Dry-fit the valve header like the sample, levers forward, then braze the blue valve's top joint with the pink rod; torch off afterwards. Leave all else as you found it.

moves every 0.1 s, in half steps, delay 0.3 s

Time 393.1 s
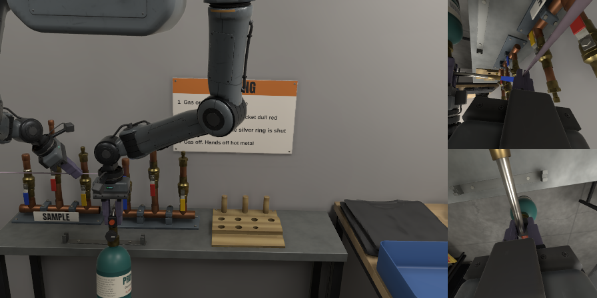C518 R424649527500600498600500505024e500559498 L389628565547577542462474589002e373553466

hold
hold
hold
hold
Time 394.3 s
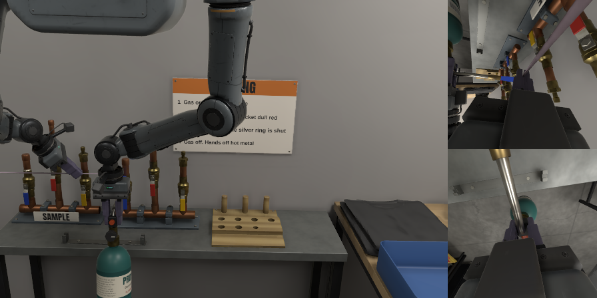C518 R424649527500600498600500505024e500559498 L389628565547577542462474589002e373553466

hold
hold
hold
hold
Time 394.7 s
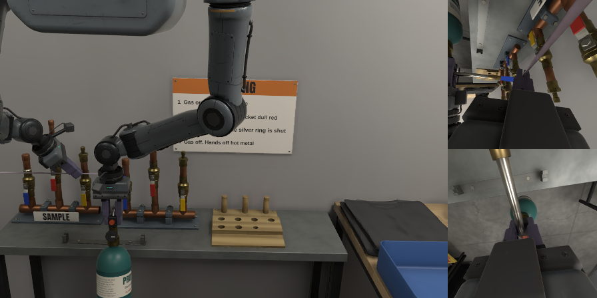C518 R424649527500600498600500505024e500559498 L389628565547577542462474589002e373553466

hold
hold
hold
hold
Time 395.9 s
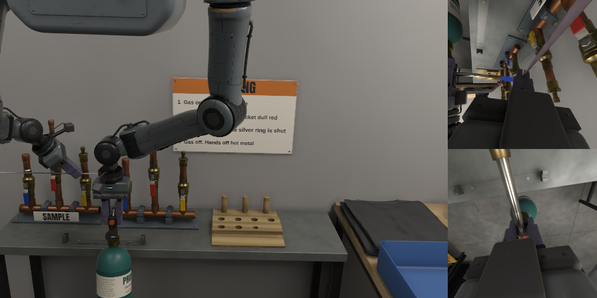C518 R424649527500600498600500505024e500559498 L389628565547577542462474589002e373553466

hold
hold
hold
hold
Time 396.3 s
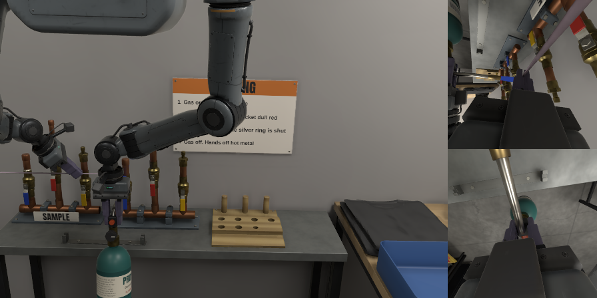C518 R424649527500600498600500505024e500559498 L389628565547577542462474589002e373553466

hold
hold
hold
hold
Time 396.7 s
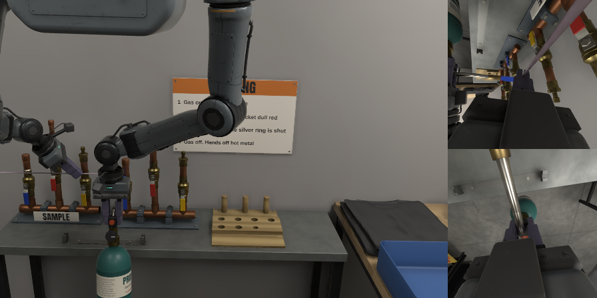C518 R424649527500600498600500505024e500559498 L389628565547577542462474589002e373553466

hold
hold
hold
hold
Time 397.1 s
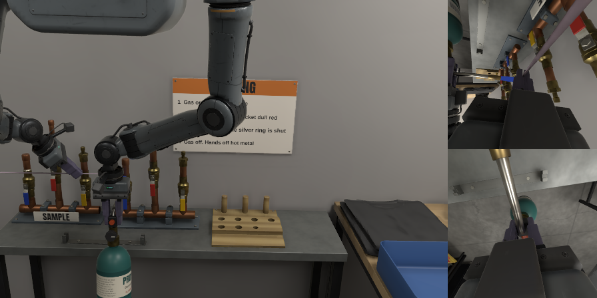C518 R424649527500600498600500505024e500559498 L389628565547577542462474589002e373553466

hold
hold
hold
hold
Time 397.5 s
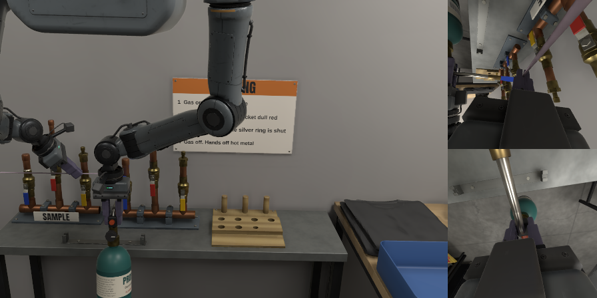C518 R424649527500600498600500505024e500559498 L389628565547577542462474589002e373553466

hold
hold
hold
hold
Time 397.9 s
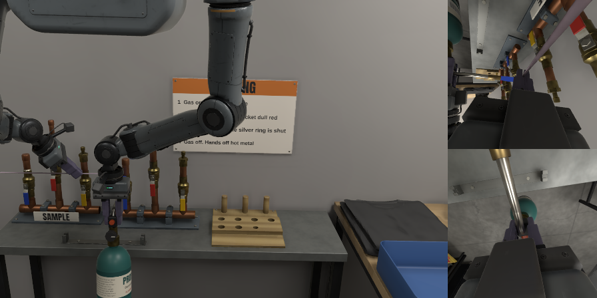C518 R424649527500600498600500505024e500559498 L389628565547577542462474589002e373553466

hold
hold
hold
hold
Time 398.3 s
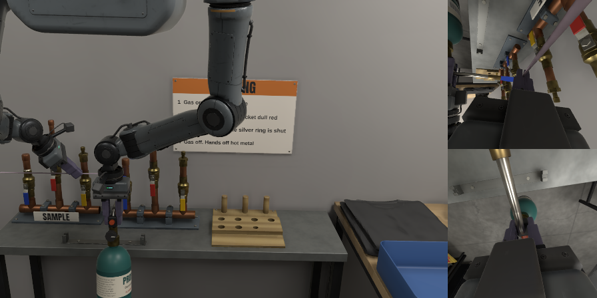C518 R424649527500600498600500505024e500559498 L389628565547577542462474589002e373553466

hold
hold
hold
hold
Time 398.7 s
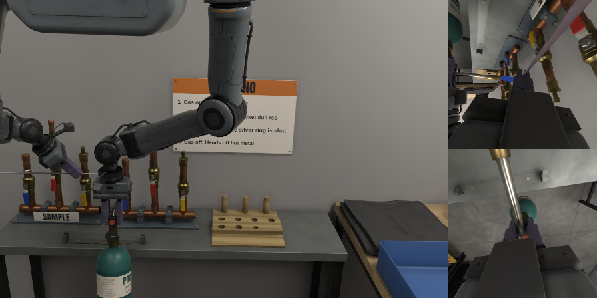C518 R424649527500600498600500505024e500559498 L389628565547577542462474589002e373553466

hold
hold
hold
hold
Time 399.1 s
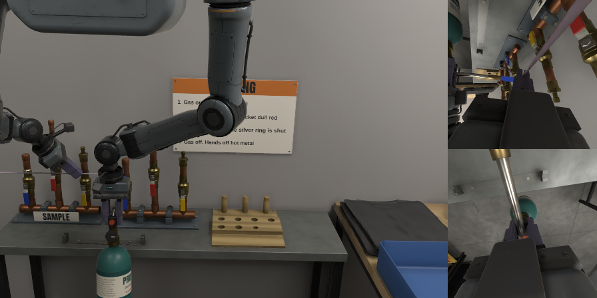C518 R424649527500600498600500505024e500559498 L389628565547577542462474589002e373553466

hold
hold
hold
hold
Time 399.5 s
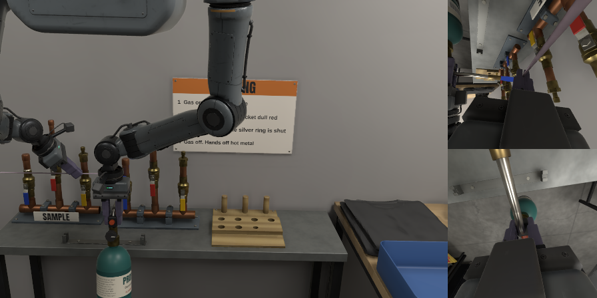C518 R424649527500600498600500505024e500559498 L389628565547577542462474589002e373553466

hold
hold
hold
hold
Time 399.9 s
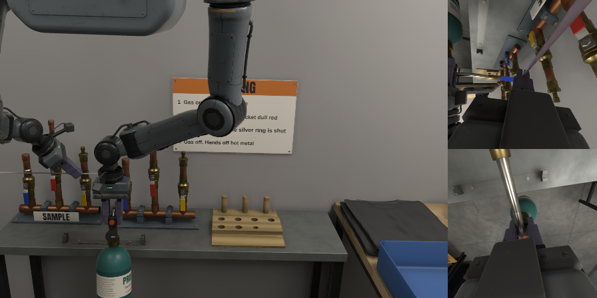C518 R424649527500600498600500505024e500559498 L389628565547577542462474589002e373553466

hold
hold
hold
hold
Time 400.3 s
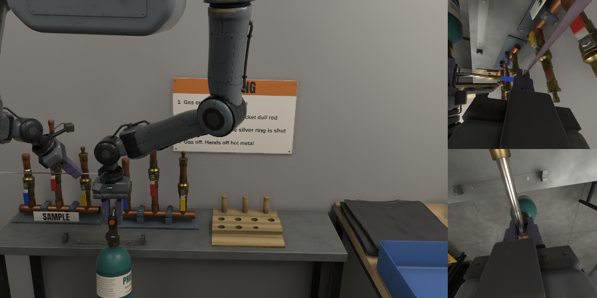C518 R424649527500600498600500505024e500559498 L389628565547577542462474589002e373553466

hold
hold
hold
hold
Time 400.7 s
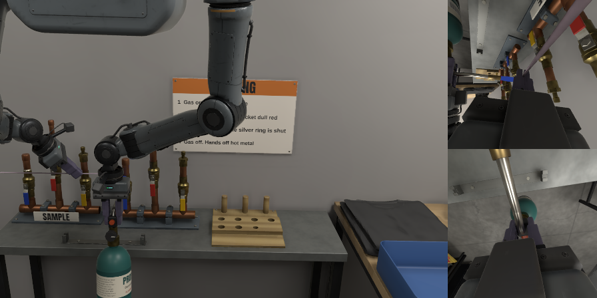C518 R424649527500600498600500505024e500559498 L389628565547577542462474589002e373553466

hold
hold
hold
hold
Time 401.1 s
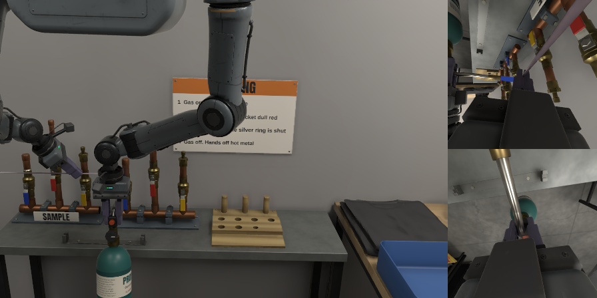C518 R424649527500600498600500505024e500559498 L389628565547577542462474589002e373553466

hold
hold
hold
hold
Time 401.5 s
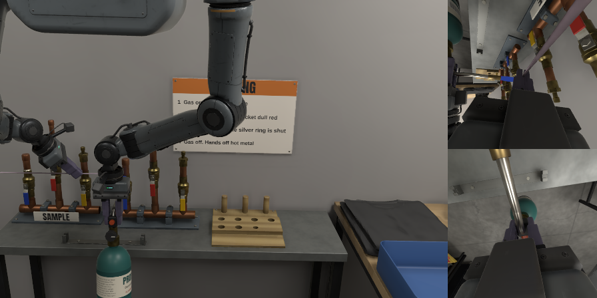C518 R424649527500600498600500505024e500559498 L389628565547577542462474589002e373553466

hold
hold
hold
hold
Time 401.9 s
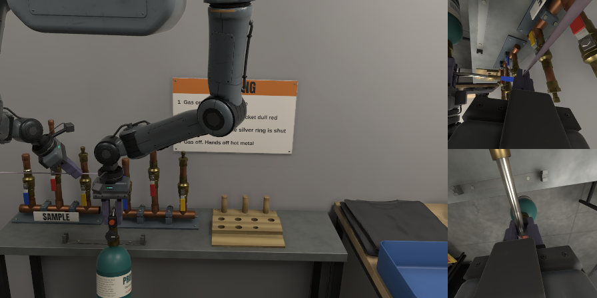C518 R424649527500600498600500505024e500559498 L389628565547577542462474589002e373553466

hold
hold
hold
hold
